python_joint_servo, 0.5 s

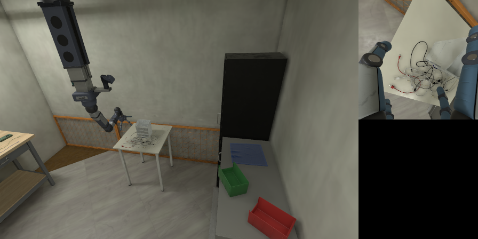R joints -75 17 103 -22 -102 120, 113 441 956, 16 29 -94, 91 -42 3, 146, tips 0 -81 147, 115 0 129, 0 81 147, -115 0 129. Torso joints 481. Base. Camera 953 -1516 2142, -7 86 -50, 100 5 -6
arm.servo_j([-1.303, 0.293, 1.796, -0.386, -1.779, 2.098])
arm.gripper.move(0.146)
arm.move_thumb(0.000, -0.081, 0.147)
arm.move_index(0.115, 0.000, 0.129)
arm.move_middle(0.000, 0.081, 0.147)
arm.move_ring(-0.115, 0.000, 0.129)
torso.move(0.481)
base.move(0.000, 0.000, 0.000)

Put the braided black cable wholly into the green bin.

arm.servo_j([-1.315, 0.417, 1.541, -0.014, -1.762, 1.508])
arm.gripper.move(0.113)
arm.move_thumb(0.000, -0.066, 0.147)
arm.move_index(0.114, 0.000, 0.130)
arm.move_middle(0.000, 0.060, 0.147)
arm.move_ring(-0.114, 0.000, 0.130)
